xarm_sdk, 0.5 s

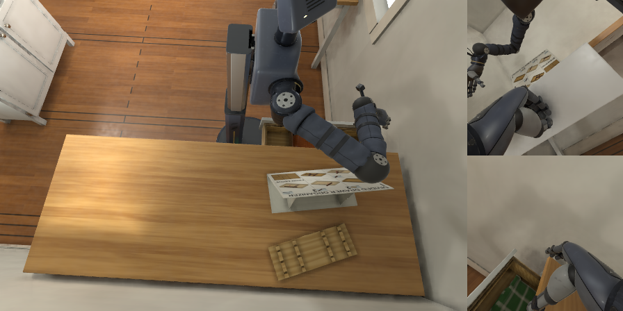R 522 -136 297, 17 1 -99, 98 8 17, 96, tips 15 -12 123, 21 105 124, 4 106 126, -12 107 122, -28 104 102. L 213 -20 27, 1 -79 -62, -1 62 -79, 4, tips 15 -38 124, 21 -56 126, 4 -56 125, -13 -57 122, -27 -59 109. Base. Camera -101 -630 1202, -1 30 -95, 100 6 1
right.set_servo_cartesian([521.7, -135.6, 297.4, 170.1, 0.1, 94.4])
right.set_gripper_position(850)
right.move_thumb(14.9, -12.2, 122.9)
right.move_index(21.3, 105.4, 124.3)
right.move_middle(3.7, 105.9, 125.6)
right.move_ring(-12.5, 106.7, 122.0)
right.move_little(-28.3, 104.3, 102.3)
left.set_servo_cartesian([213.0, -20.1, 26.7, -128.0, -0.1, -179.4])
left.set_gripper_position(32)
left.move_thumb(15.2, -37.6, 124.1)
left.move_index(20.8, -56.1, 125.6)
left.move_middle(3.8, -56.4, 125.2)
left.move_ring(-12.6, -57.0, 121.6)
left.move_little(-27.3, -59.0, 109.0)
base.move(0.0, 0.0, 0.0)

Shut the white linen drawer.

right.set_servo_cartesian([521.8, -136.2, 297.5, 170.1, 0.1, 94.4])
right.move_thumb(14.9, -12.4, 122.8)
right.move_index(21.3, 105.6, 124.3)
right.move_middle(3.8, 106.2, 125.6)
right.move_ring(-12.4, 106.7, 122.0)
right.move_little(-28.0, 103.8, 103.1)
left.set_servo_cartesian([213.6, -101.2, 27.7, -128.1, 0.0, -179.4])
left.set_gripper_position(63)
left.move_thumb(15.2, -37.4, 124.2)
left.move_index(20.9, -56.0, 124.9)
left.move_middle(3.7, -62.8, 127.9)
left.move_ring(-12.6, -56.9, 121.6)
left.move_little(-27.4, -59.0, 109.0)
base.move(0.1, 0.0, 0.0)
